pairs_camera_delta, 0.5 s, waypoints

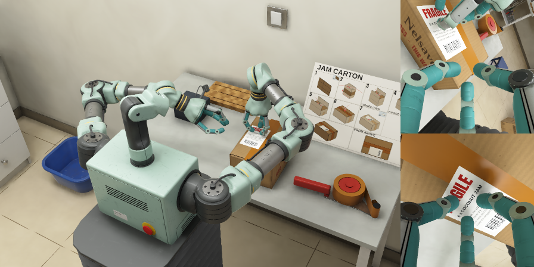R 216 -19 1895, 5 76 65, -48 59 -65, 25, tips 0 -20 146, 20 10 147, -17 10 146. L 82 -32 1826, 88 46 13, 40 -54 -74, 20, tips 0 18 146, 16 -9 146, -16 -9 147. Base. Camera 1380, -7 -75 -65

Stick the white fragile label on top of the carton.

R: position x=-27 y=+45 z=-30 rotation rx=+0.0 ry=-0.1 rz=+0.0 grip=-1 index index_x=-3 index_y=+0 index_z=+0 middle middle_x=-1 middle_y=+0 middle_z=+0 | L: position x=+0 y=+0 z=+1 grip=+1 thumb thumb_x=+0 thumb_y=+0 thumb_z=+0 index index_x=-1 index_y=+0 index_z=+0 middle middle_x=+0 middle_y=+1 middle_z=+0 | base forward=+0 left=+0 turn_left=+0.0
